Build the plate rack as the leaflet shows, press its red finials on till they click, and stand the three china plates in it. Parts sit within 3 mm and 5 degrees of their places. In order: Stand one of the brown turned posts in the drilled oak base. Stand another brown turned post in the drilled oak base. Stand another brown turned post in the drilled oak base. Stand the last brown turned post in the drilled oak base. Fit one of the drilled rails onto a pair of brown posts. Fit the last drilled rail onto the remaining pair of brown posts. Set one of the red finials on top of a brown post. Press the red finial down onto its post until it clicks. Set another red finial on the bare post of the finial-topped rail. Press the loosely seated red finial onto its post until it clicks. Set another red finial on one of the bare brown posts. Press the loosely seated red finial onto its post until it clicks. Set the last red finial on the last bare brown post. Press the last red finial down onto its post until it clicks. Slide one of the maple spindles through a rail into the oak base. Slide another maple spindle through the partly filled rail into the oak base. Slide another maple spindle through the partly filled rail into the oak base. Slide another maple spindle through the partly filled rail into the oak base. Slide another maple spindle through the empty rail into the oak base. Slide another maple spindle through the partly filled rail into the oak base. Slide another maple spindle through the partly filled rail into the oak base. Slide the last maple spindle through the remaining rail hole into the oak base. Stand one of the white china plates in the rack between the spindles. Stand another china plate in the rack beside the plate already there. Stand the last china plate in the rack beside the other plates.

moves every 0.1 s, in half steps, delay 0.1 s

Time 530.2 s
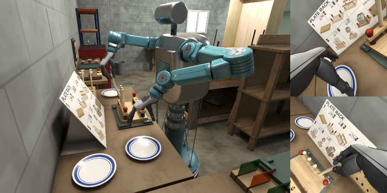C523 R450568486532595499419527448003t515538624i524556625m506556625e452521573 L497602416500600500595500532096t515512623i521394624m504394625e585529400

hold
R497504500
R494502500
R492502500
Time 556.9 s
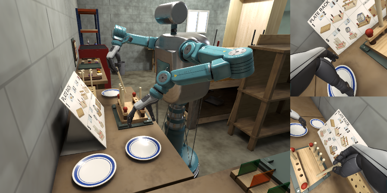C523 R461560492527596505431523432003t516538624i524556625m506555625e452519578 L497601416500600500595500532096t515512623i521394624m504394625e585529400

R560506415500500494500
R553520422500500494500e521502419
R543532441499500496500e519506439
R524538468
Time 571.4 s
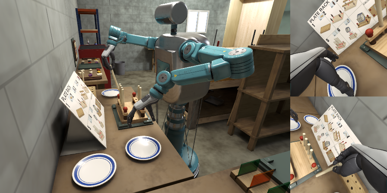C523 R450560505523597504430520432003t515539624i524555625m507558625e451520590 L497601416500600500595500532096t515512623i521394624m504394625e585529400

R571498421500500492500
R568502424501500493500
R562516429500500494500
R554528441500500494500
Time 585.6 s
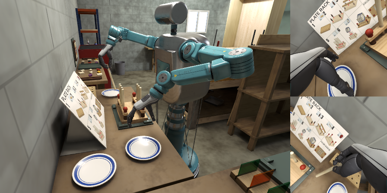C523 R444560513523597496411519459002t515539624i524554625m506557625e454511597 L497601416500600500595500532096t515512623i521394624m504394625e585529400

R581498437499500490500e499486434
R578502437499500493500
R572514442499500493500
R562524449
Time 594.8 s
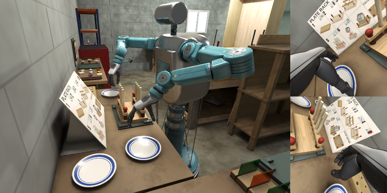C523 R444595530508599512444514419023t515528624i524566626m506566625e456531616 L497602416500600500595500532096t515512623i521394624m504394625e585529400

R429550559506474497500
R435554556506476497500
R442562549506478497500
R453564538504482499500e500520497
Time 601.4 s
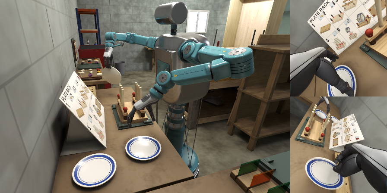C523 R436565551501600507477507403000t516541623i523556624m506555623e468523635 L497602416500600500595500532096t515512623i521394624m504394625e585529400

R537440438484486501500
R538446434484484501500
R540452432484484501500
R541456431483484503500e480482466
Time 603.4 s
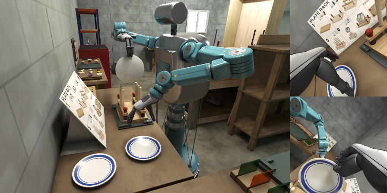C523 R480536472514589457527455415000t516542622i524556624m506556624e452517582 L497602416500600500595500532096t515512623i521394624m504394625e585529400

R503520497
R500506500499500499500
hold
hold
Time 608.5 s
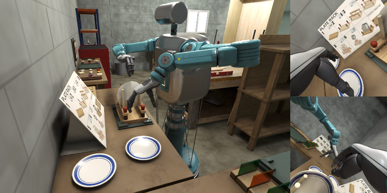C523 R480559470521579443528439426017t515531624i524563625m506563625e451543582 L499582413500600500594500533096t515512623i521394624m504394625e592521398

R503500494 B506544521
B506552524
B507557527
B508561530
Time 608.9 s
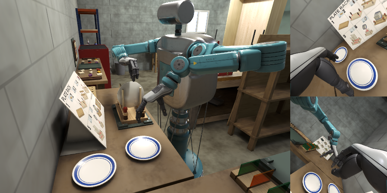C523 R489559443525579444533439428017t515531624i524563625m506563625e453542551 L512583388500600500592500540096t515512623i521394624m504394625e607521378

B508562530
B507561529
B507557528
B506552526
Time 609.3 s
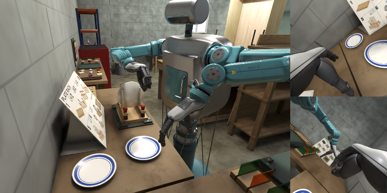C523 R505559409530579447540439431017t515531624i524563625m506563625e458542514 L532583356500600500588500548096t515512623i521394624m504394625e628521356

B505545522
B505535517
B504524512
B502513506
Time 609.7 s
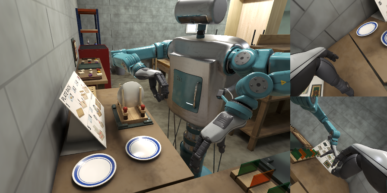C523 R517559387533580449544439434017t515531624i524563625m506563625e463542492 L548583336500600500584500554096t515512623i521394624m504394625e641521344

hold
hold
hold
hold
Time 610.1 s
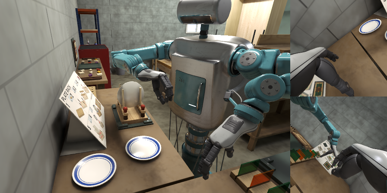C523 R518559386533579449545439434017t515531624i524563625m506563625e463542491 L549583335500600500584500554096t515512623i521394624m504394625e642521343

hold
hold
hold
R496520499506502503500t500497500i500503500m500503500
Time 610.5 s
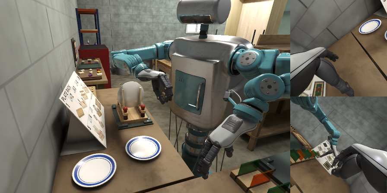C523 R518559385533579449545439434017t515531624i524563625m506563625e463542491 L549583335500600500584500554096t515512623i521394624m504394625e642521343

R490542496511504509500
R487560493518508513500
R486570494524510516500
R484572493528510517500e506466469
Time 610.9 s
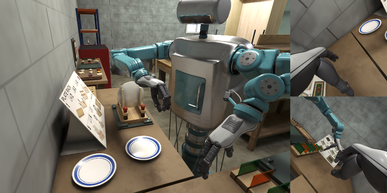C523 R515572385524588458546452425023t515528624i524566625m506566625e463539488 L549583335500600500584500554096t515512623i521394624m504394625e642521343

R486570491530512516500
R486566491530512516500
R487564493530512516500
R487562493530512516500
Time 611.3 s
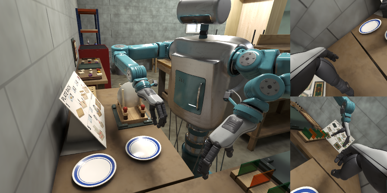C523 R512587384511597478543475413023t515528624i524566625m506566625e466535479 L549583335500600500584500554096t515512623i521394624m504394625e642521343

R487562490531510514500
R487566490531510514500e527496448
R486570491531512514500e531500444
R484572490530512513500e533512448
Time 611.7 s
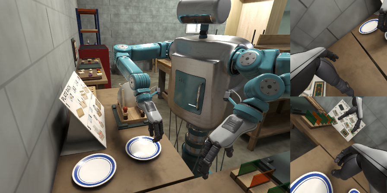C523 R508601383500600501537501407023t515528624i524566625m506566625e471534468 L549583335500600500584500554096t515512623i521394624m504394625e642521343

R484576490528510511500e535524451
R487564493523508509500
R490546496514504506500
R493524499506502503500
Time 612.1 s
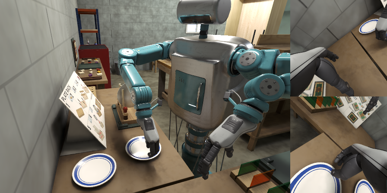C523 R505615382494598518531519407023t515528624i524566625m506566625e478540460 L549583335500600500584500554096t515512623i521394624m504394625e642521343

R497508500
hold
R501500499500500500500
hold
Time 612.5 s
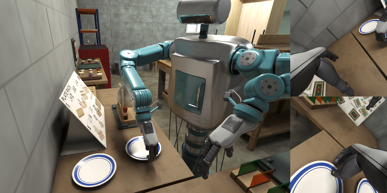C523 R505616382494598519530520407023t515528624i524566625m506566625e478540459 L549583335500600500584500554096t515512623i521394624m504394625e642521343

hold
R497514500e501526504
R497526500e503542506
R497530500e504540504
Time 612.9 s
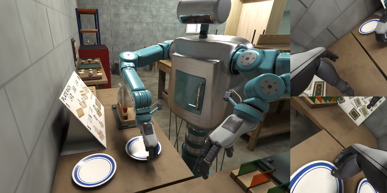C523 R505619382494598519530520407023t515528624i524566625m506566625e479545460 L549583335500600500584500554096t515512623i521394624m504394625e642521343

R497526500e504530504
R499518504e501524507
R499512507e499518507
R497508508e497510508
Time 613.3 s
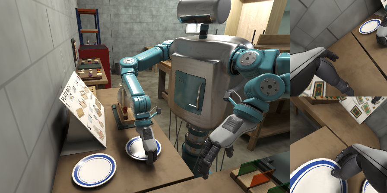C523 R504623382494598519530520407023t515528624i524566625m506566625e479550461 L549583335500600500584500554096t515512623i521394624m504394625e642521343

R497504508t500502500i500499500m500497500
R499504504t500504499i500500501m500498499
R501506499t501509498i500497499m500496498
R501508496t501513496i499495498m500494497
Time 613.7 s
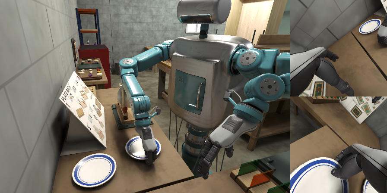C523 R504624383494598518530519407017t515532624i524564625m506564625e479551462 L549583335500600500584500554096t515512623i521394624m504394625e642521343

Rt502517495i499493498m500492497
R500506497t501512496i499496499m500495498
Rt501506498i500499500m500498499
R501504499t500502499i500502500m500501500
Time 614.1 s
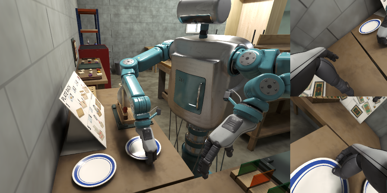C523 R504624383494598519530520407014t516534623i523562624m507562624e480551461 L549583335500600500584500554096t515512623i521394624m504394625e642521343

R500498500
R499490501
R500482503t500503500m500499500
R500474506t500503500i500499500m500498500
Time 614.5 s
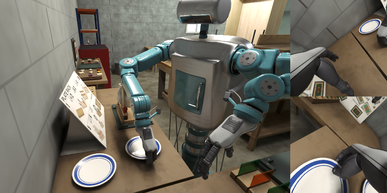C523 R504622383494598519530520407013t516536623i523564624m507564624e479550462 L549583335500600500584500554096t515512623i521394624m504394625e642521343

R497470508t500503499i500498500
R496468510t500504499i500497500m499497499
R496474510t500504499i500497500m499496499
Rt500504499i500497500m500496499
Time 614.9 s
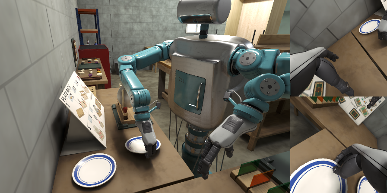C523 R503616385494598519530520407007t516540622i523562624m506561624e476547464 L549583335500600500584500554096t515512623i521394624m504394625e642521343

R499496501t501505499i500497499m500496499
Rt501506499i500496499m500496499
R500498500t501506498i499496499m500495498
R500494503t500507497i499495499m500494498
R500488506t501509497i499494499m500493498
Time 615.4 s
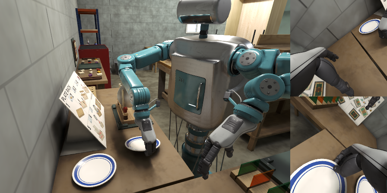C523 R503615385494598519530520407003t516542622i523560624m506559624e476546465 L549583335500600500584500554096t515512623i521394624m504394625e642521343

R497486506i499494498m499493497
R496480510t501511496i499493498m499493497
R494466520i499493498m499492497
R490450530
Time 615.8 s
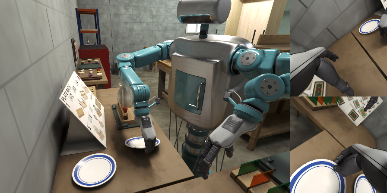C523 R503611387494598519530520407000t516543622i523559625m506558624e473543467 L549583335500600500584500554096t515512623i521394624m504394625e642521343

R486444540t501511496i499493498
R486444540t501512495
R493444524
R499442507e493462510
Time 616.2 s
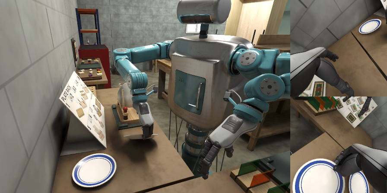C523 R500599395494598518530519407000t516543622i523558625m506556624e468537475 L549583335500600500584500554096t515512623i521394624m504394625e642521343

R497436503499500499500
R493432510496500499500
R486424523493500499500t501514495i500493498
R477418534492500497500
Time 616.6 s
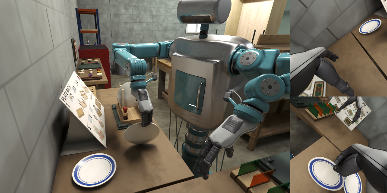C523 R499585396495599516530517406000t516542622i523557624m506556624e466529479 L549583335500600500584500554096t515512623i521394624m504394625e642521343

R470422544490500496500
R466430551489500494500t501515493m500493497e480476576
R462434558487500496500e483480585
R459438561486500494500e488488585
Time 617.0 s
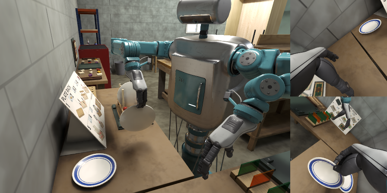C523 R492569406498600507531508405000t516543623i524557625m506556624e462524496 L549583335500600500584500554096t515512623i521394624m504394625e642521343

R457442562486500494500
R457446565486500494500
R460446568486500494500
R464446569486500494500
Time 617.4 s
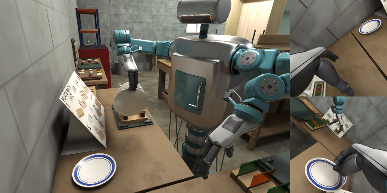C523 R484557420501600495531495405000t516543623i524557625m506556624e461525516 L549583335500600500584500554096t515512623i521394624m504394625e642521343

R470446572486500494500
R474446573486500494500
R479446575486500494500e527496584
R484446575484500496500
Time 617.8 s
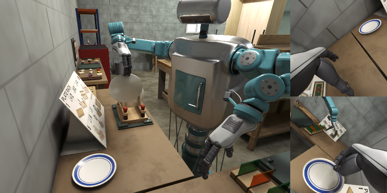C523 R477545435505599484530483406000t516543622i524557625m506556624e466525534 L549583335500600500584500554096t515512623i521394624m504394625e642521343

R490446578484500496500
R494448579486498494500
R498448578487498493500
R503450579487500493500
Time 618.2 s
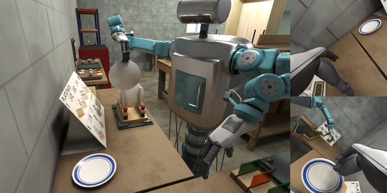C523 R476533452509596472530471409000t516543622i524557625m506556624e474526551 L549583335500600500584500554096t515512623i521394624m504394625e642521343

R503454582486500494500
R504466583487500496500
R504490581490500496500
R504518572492500494500
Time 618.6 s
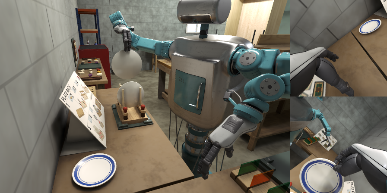C523 R477525469511592462528460413000t516544622i524557625m506556624e487527565 L549583335500600500584500554096t515512623i521394624m504394625e642521343

R503546551492500494500
R501562530493500496500
R500556514496498499500i498492497
R499540504
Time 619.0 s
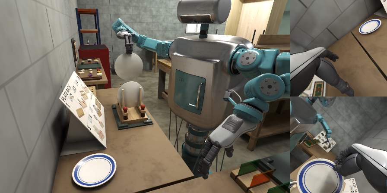C523 R477535479514589457527454415000t516544622i524557625m506556625e499528574 L549583335500600500584500554096t515512623i521394624m504394625e642521343

R500520500500500500500
hold
hold
R497512503493490499500
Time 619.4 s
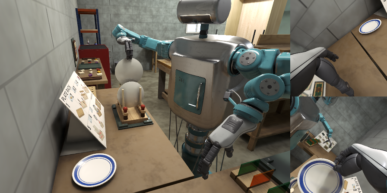C523 R477539479514589456527454416000t516544622i524557625m506556625e500528574 L549583335500600500584500554096t515512623i521394624m504394625e642521343

R496528504486482497500
R494542506483486494500
R497550508483496494500e513510507
R499554510483500494500e520510511
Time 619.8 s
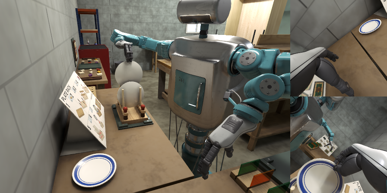C523 R477546479521583449533445423000t516544622i524557625m506556625e501529575 L549583335500600500584500554096t515512623i521394624m504394625e642521343

R499554510484500496500e513520507 Le500502500
R499556507490500496500e504524504
R500556503494500497500e499520501
R499556501e496510499
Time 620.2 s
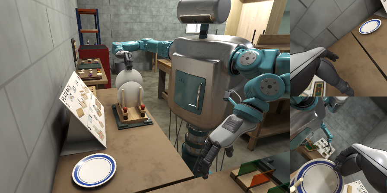C523 R477558481523577441531436429000t516544622i524558625m506556625e503533576 L549583335500600500584500554096t515512623i521394624m504394625e642521343

R500554500e493506499
R500548500500500500500e492506497
R501540499e493508496 Le500498500
R501524499
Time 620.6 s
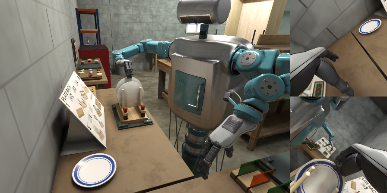C523 R477569481524577440531436430000t516544622i524558625m506556625e502535575 L549583335500600500584500554096t515512623i521394624m504394625e642521343

R500508500
R500502500
R500502500t500510496i499494498m500494498
Rt500503499i500498499m500498499
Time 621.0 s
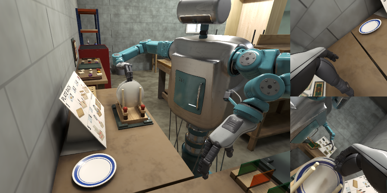C523 R477571480524577440531436430000t516544622i524558625m506556625e501535575 L549583335500600500584500554096t515512623i521394624m504394625e642521343

Rt500499500i500501500m500500499
Rt500498500i500501500m500501500
Rt500498500i500501500m500501500
Rt500498500i500502500m500502500
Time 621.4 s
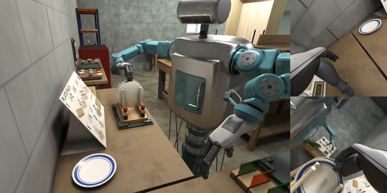C523 R477572480524577440531436430002t516542622i524560625m506558625e501535575 L549583335500600500584500554096t515512623i521394624m504394625e642521343

Rt500496500i500503500m500504500
Rt500497500
Rt500496501i500501500m500502500
hold
R500498500
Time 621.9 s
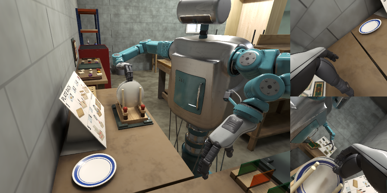C523 R477572480524577440531436430010t516537623i524563625m506562625e501535575 L549583335500600500584500554096t515512623i521394624m504394625e642521343

R500492500t500499500
R499484501
R499474504t500498500
R499468504t499497501
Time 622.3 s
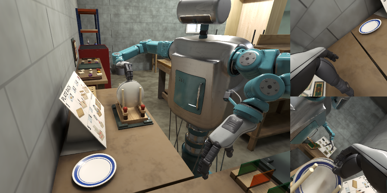C523 R476568481524577440531436430012t516536623i524563625m506562625e502535575 L549583335500600500584500554096t515512623i521394624m504394625e642521343

R500478503t499496501
Rt499496501
Rm500501500
hold
R500498500
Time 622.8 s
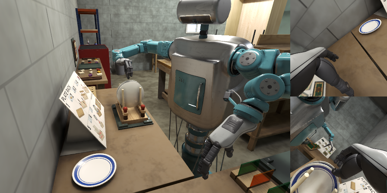C523 R476565481524577440531436430016t515531624i524563625m506563625e503535575 L549583335500600500584500554096t515512623i521394624m504394625e642521343

R500488500
R500476500
R500470500
R500470500
